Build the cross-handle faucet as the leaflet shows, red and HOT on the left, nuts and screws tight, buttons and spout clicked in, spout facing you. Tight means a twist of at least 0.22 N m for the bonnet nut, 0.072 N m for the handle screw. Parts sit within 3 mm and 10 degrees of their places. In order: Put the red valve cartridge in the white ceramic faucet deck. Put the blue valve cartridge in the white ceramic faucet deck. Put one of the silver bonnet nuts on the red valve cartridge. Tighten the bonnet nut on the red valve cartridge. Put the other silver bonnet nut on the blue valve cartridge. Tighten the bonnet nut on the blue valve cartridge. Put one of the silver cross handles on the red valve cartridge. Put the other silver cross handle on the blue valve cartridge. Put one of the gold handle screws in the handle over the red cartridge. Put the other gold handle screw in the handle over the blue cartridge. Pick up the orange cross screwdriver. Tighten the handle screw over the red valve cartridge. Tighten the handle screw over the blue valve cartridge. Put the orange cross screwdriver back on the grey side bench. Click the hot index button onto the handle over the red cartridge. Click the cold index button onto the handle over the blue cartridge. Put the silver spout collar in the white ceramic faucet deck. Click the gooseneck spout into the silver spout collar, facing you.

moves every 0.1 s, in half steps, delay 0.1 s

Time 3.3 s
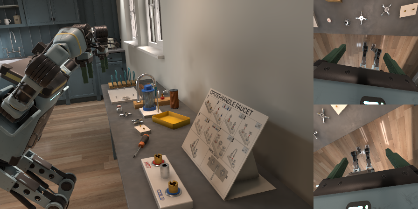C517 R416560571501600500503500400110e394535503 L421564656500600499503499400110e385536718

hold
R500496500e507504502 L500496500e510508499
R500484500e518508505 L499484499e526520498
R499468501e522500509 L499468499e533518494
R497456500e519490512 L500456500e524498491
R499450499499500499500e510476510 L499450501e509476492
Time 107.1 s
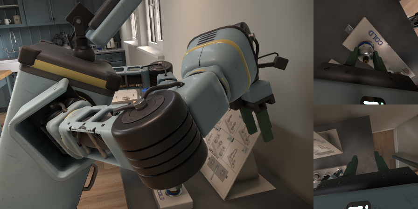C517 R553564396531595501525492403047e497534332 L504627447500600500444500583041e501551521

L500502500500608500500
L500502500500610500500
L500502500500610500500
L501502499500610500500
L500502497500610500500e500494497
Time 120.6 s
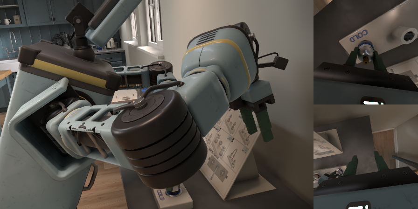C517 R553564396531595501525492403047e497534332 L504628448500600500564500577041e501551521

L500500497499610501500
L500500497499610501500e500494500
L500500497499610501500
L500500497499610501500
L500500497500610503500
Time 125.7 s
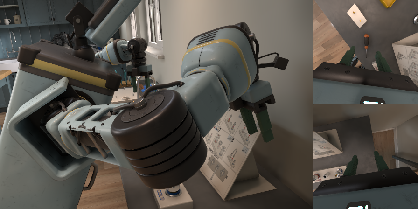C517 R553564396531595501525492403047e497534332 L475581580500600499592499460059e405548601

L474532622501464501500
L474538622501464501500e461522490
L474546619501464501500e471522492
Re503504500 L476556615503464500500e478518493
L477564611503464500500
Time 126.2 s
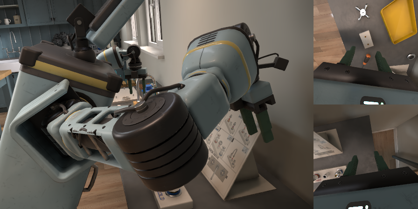C517 R553564396531595501525492403047e497535332 L468592612500600499600500493059e394554599

L481578600503466500500
L480594587501470501500
L483604570503476500500
L488608549503484500500
L493590528
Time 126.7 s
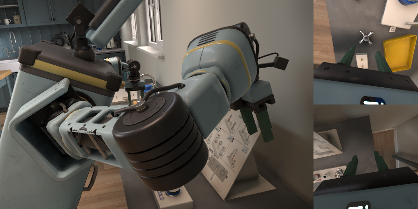C517 R553564396531595501525492403047e497535332 L463617632500600499598500518059e395554599

L497562514
L497532506
L499512501
hold
hold
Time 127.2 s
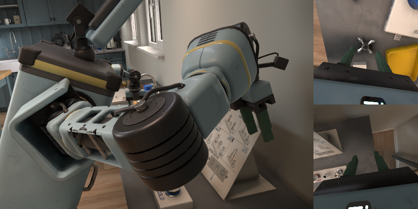C517 R553564396531595501525492403047e497535332 L463625634500600500598500519059e396554600

hold
hold
hold
L500502500
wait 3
L500518497500492500500
L500538494500484500500
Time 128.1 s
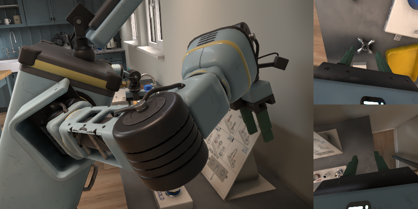C517 R553564396531595501525492403047e497535332 L463627634500600500598500521059e397554600

L500546494500486500500
L499546496500492500500
L499542499
L500534500
L501520499
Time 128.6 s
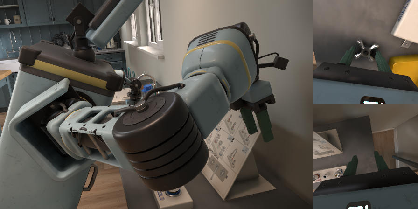C517 R553564396531595501525492403047e497535332 L463639633500600500596500528059e400555601

hold
hold
L500500500500500500460
L500500500500500500460
L500500500500500500460
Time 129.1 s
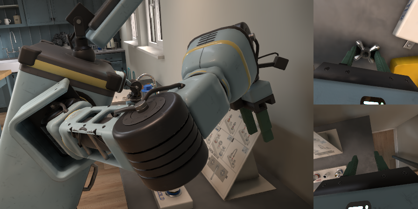C517 R553564396531595501525492403047e497535332 L463640633500600500596500528039e401555601

L499500501500500500461
hold
L500500500
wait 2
L500474500
L500444497
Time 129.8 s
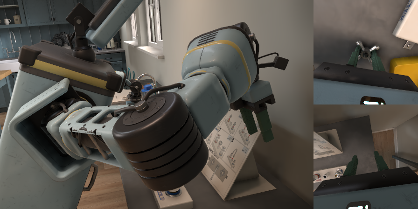C517 R553564396531595501525492403047e497535332 L463638633500600500596500528034e400554600

L502412490500498500500
L505392482500496500500
L505384470500494500500
L509386456499490501500
L514394441499488501500
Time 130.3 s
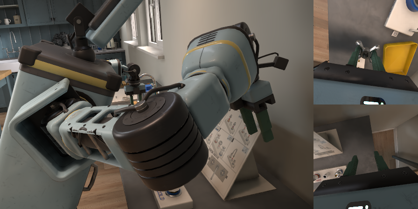C517 R553564396531595501525492403047e497535332 L464609626500600500595500532034e393553599

L517404427499486501500
L520414413500486500500e507500505
L522424403500486500500e517498506
L522438395499484501500e524494508
L525448389497484500500e534488510
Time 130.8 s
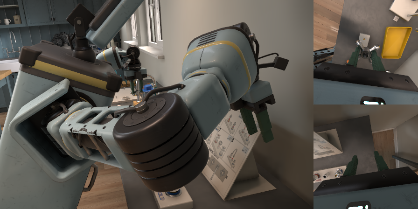C517 R553564396531595501525492403047e498535332 L469587602500600501589499545034e396552599

L526458384497484500500
L526464381499482501500
L526474381499482501500
L527482379497484500500
L527488376497484500500e581470502
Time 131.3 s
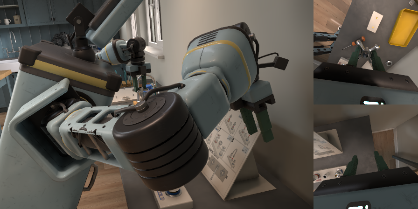C517 R553564396531595500525492403047e498535332 L476578571500600501581500559034e411547602

Re497494500 L527492376500482500500e592462499
L527498376500482500500e601460491
L526506375497482500500e608464481
L526510375497482500500e616466472
L526518378499482501500e623466457
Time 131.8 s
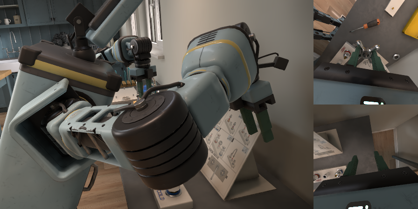C517 R553564396531595500525492403047e497534332 L484578538500600501570499571034e439537598

L526526378499484501500e621468448
L524534379499484499500
L524546385499482499500
L521562393497482500500
L518578410497486500500
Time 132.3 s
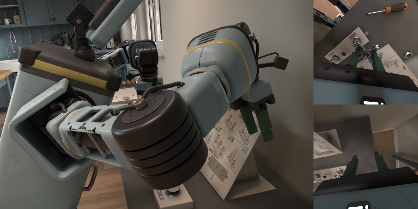C517 R553564396531595500525492403047e497534332 L490589507500600501558499582034e471533580

L512588431497488500500e566534444
L507578458
L502556482
L500530494
L499510499500500500500
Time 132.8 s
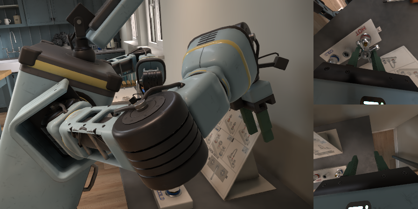C517 R553564396531595501525492403047e497535332 L492607497500600500553500585034e481541572

hold
hold
L500516500
L500532500
L499536501
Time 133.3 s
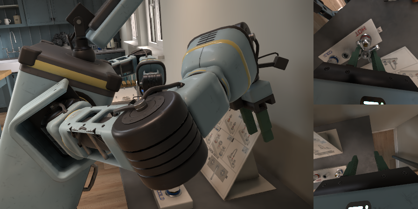C517 R553564396531595501525492403047e497535332 L492610497500600500553500585034e482544572

L500530500
L500522500
L499516499
hold
hold
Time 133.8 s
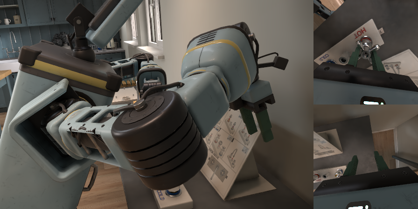C517 R553564396531595501525492403047e497535332 L492616497500600500553500585034e482547571

hold
hold
L500506500500500500500
L501512499
L501510499
hold
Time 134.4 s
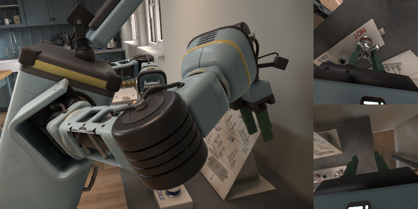C517 R553564396531595501525492403047e497535332 L492617497500600500553500585034e482548571

hold
L501502499500500500522
hold
L500500500
hold
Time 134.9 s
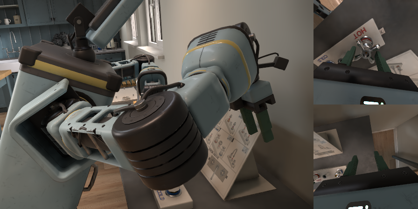C517 R553564396531595501525492403047e497535332 L492618497500600500553500585056e483548571

hold
hold
L500478500e499480499
L500452503e493464507
L497426511500496500500e483454513
L492410524500490500500e469450526
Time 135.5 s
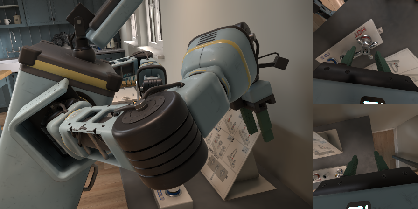C517 R553564396531595501525492403047e497534332 L492608498500600500552500585056e481542573

L485408549500482500500e446450545
L477416576501474501500e423458564
Re500500500 L474430592500470500500e401474573
L469444602500470500500e387492575
L468456609501470501500e380506568
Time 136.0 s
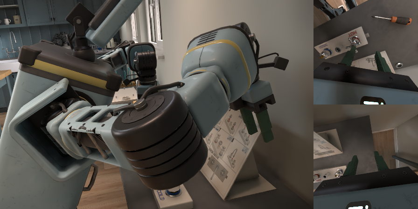C517 R553564396531595501525492403047e497534332 L486587518501600500531500595056e457533590

L467464612501470501504e375518559
L467472615501470501500e374526546
L466478616501470501500
L466482616501470501500
L467486618501468501500
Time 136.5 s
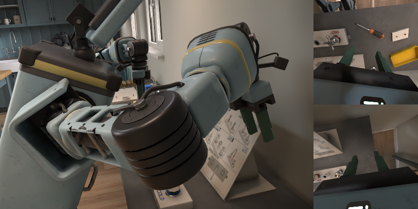C517 R553564396531595501525492403047e497534332 L477579549500600500503500600060e423541601

L469490619501470501500
L466494619501470501500
L466498619503470500500
L466502619503470500500
L466506619501470501500
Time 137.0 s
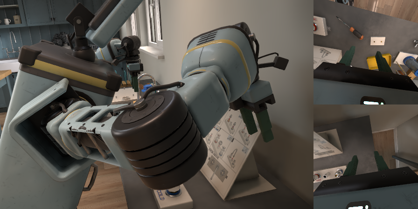C517 R553564396531595501525492403047e497534332 L467577581500600500474500597060e399551600

L466508619501470501500e454524488
Re503504500 L467512620501470501500e465524489
L467514620501472501500
L466518619503472500500
L464526618503470500500
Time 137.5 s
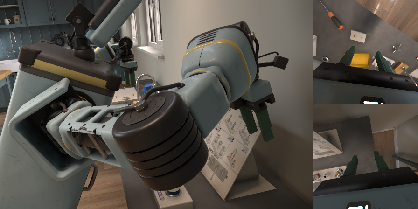C517 R553564396531595501525492403047e497535332 L458580613500600499449501586060e389555597

L467528618503470500500
L466532616501470501500
L467540615501470501500
L469548611501472501500
L471558606504472502500
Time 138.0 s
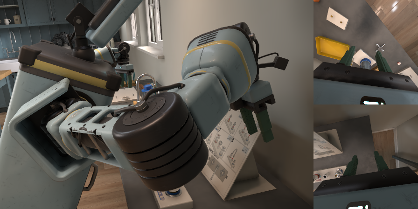C517 R553564396531595501525492403047e497535332 L449590644501600498427502569060e391553598

L471568601504472502500
L473580591501474501500
L476592580501476501500
L482602560504484502500
L487602542504490502500
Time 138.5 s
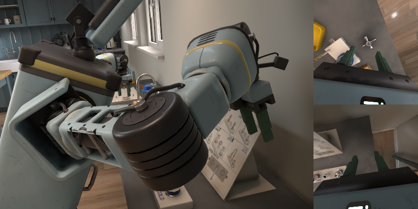C517 R553564396531595501525492403047e497535332 L443612666500600499414501551060e403552601

L492584524
L495558513
L497530506
L499510501
hold
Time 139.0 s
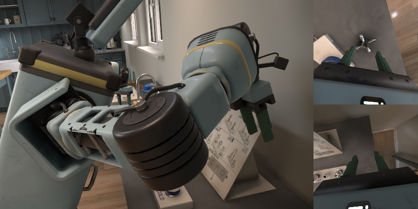C517 R553564396531595501525492403047e497535332 L441625669500600500413500549060e409554602

hold
L501520499500506500500
L502540496500512500500
L499548496501512501500
L500546497503508500500
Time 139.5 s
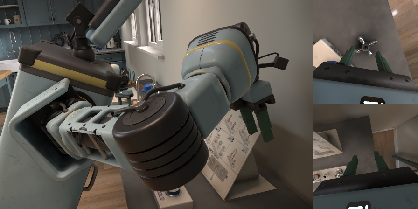C517 R553564396531595501525492403047e497535332 L442632669500600500416499555060e410556602

L501542499501504499500
L500534500
L500520500
hold
L500500500
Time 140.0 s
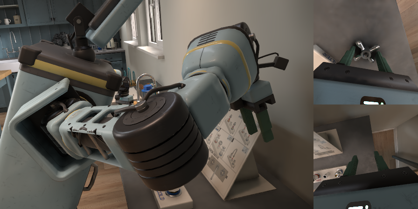C517 R553564396531595501525492403047e497535332 L442640669500600501417500556060e413558602

L500500500500500500460
L500500500500500500460
L500500500500500500460
L500500500500500500460
L500500500500500500490
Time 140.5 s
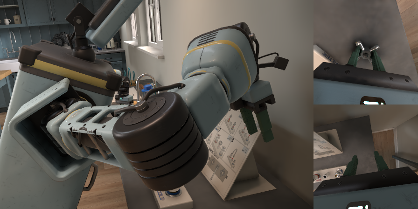C517 R553564396531595501525492403047e497535332 L442640669500600501417500556034e413558602

L500500500500500500490
L500500500500500500490
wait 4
L500474500
L502444496
L503412486
L507392475
L512390457
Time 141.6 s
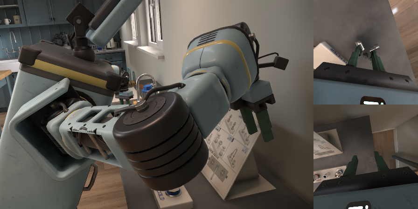C517 R553564396531595501525492403047e497535332 L442625667500600501417500556034e403553601

L516398438
L520408424
L525418412
L528428403e466504490
L529438396
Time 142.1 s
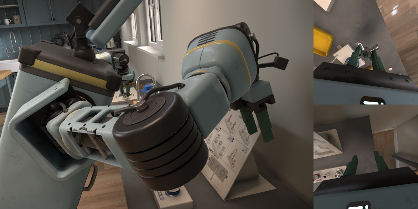C517 R553564396531595501525492403047e497535332 L448599647500600502417499556034e388552597

L531448392496498501500
L531456387
L531462384
L533466382e506504503
L534470381497500500500e517504506
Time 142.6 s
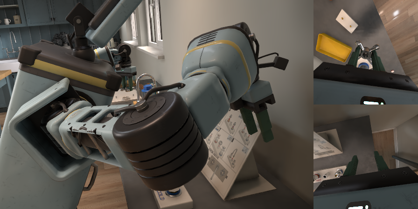C517 R553564396531595501525492403047e498535332 L456586617500600501417499555034e386552596

L534474381e525496509
L533480380e535494514
L534482378
L534484378
L534488378
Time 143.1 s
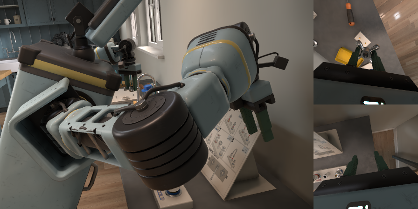C517 R553564396531595501525492403047e497535332 L465580585500600501416500555034e396550600

L536490377
L534492375
L533496377499498501500
Re500502500 L533498377e623472495
L534498375e632468487
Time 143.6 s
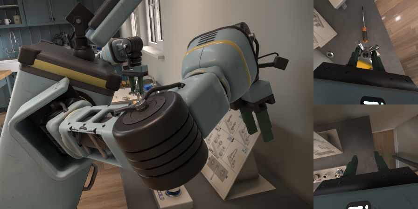C517 R553564396531595500525492403047e498535332 L474577553501600502416500554034e424544602

L534500375e637464471
L533504377
L532506375
L532508375
L532510375e622474414
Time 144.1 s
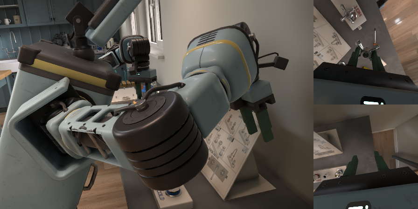C517 R553564396531595500525492403047e497535332 L484578520500600502416500554034e462535588

L532514375
L533516377497498500500
L531518378
L531522378
L530528379
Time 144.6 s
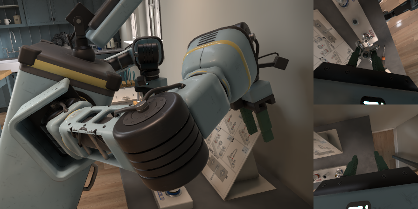C517 R553564396531595500525492403047e498535332 L493581487501600501415500553034e488532560

L530536379
L530544382
L527552388
L524566402499498501500
L520576419e517536419
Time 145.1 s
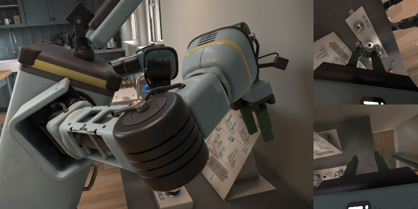C517 R553564396531595500525492403047e498535332 L501593457500600501415500553034e499538530

L512572448
L504556475
L499532490
hold
hold
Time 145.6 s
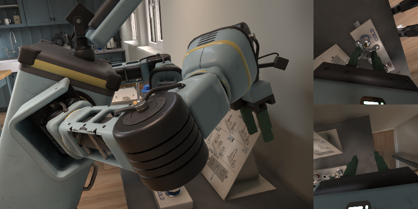C517 R553564396531595501525492403047e498535332 L504607447500600500415500552034e500544523

hold
hold
L501516501
L501532501
L501536501501502499500
L500530500
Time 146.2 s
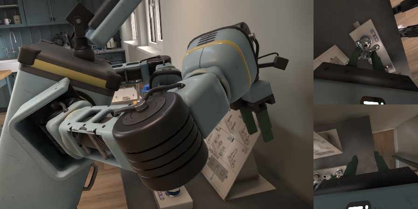C517 R553564396531595501525492403047e497535332 L504611447500600500415500553034e501546523

L500522500500500500500
L500516500
L500508500
hold
L500500500
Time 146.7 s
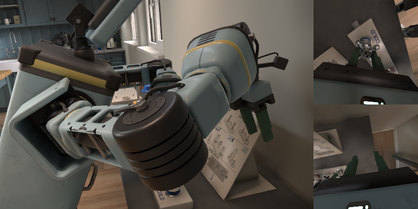C517 R553564396531595501525492403047e497535332 L504616448500600501415500553034e501549522

hold
hold
L500506500
L500512500
hold
L500502500
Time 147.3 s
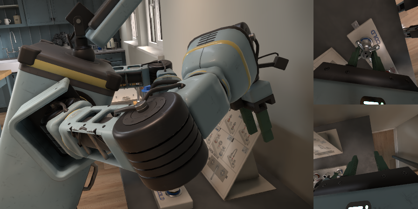C517 R553564396531595501525492403047e497535332 L504618448500600501415500553034e501550522

hold
hold
L500500500500500500522
hold
hold
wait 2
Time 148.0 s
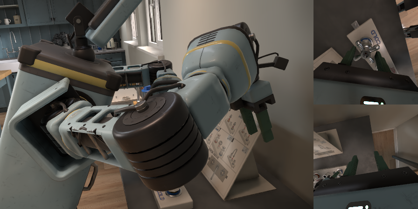C517 R553564396531595501525492403047e497535332 L504618448500600501415500553056e501550522

hold
L500476500
L500450503
L498422513
L495404527
L487404553
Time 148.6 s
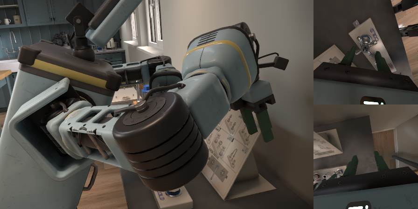C517 R553564396531595501525492403047e497535332 L504604449500600500415500553056e500541526

L481414580
L479428598
L478442608501500501468
L476454615
L474464619
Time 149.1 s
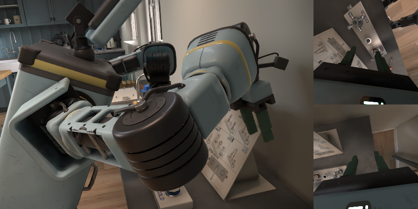C517 R553564396531595501525492403047e497535332 L498584474501600500415500553049e491532553

L471474622
L473480624e421504612
L474486625e408508607
L473490624e399516602
L473494624e389524592
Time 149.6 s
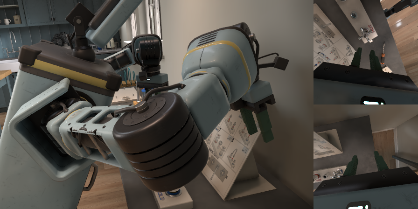C517 R553564396531595501525492403047e497535332 L491577507501600500415501553024e468534583

L473498626500500503500e381530580
L473502626e373530569
L473508626
L473514624
L473518624
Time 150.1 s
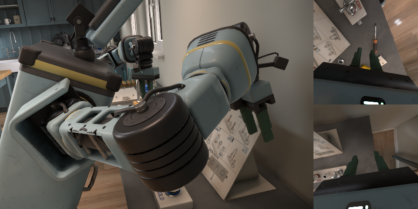C517 R553564396531595501525492403047e498535332 L483578541500600500415500553024e433543600

L474522625
L474526625
L474534622
L474542619
L476554615
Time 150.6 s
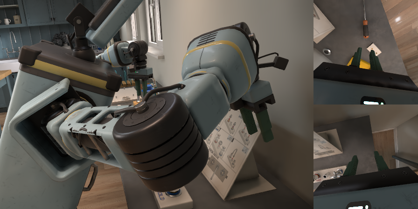C517 R553564396531595501525492403047e498535332 L476585575500600500415500553024e405549601

L476564609
L478578600
L481590588
Re501500499 L486604570e482510495
L490610548
